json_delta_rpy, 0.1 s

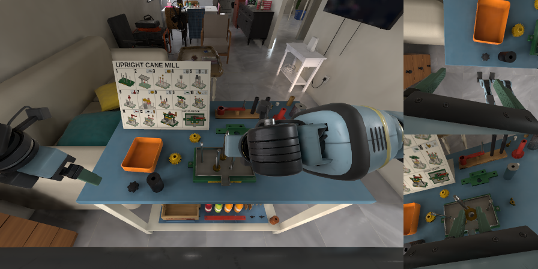R 449 -110 171, 64 0 -77, 0 -100 -1, 25. L 342 311 185, 16 -2 -99, -18 -98 -1, 110. Base. Head 0 48. Camera 183 0 511, 67 0 -74, 0 -100 0

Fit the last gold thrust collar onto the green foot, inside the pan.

{"right": {"position": {"x": -0.6, "y": 0.1, "z": -2.8}, "grip": 0.00}}
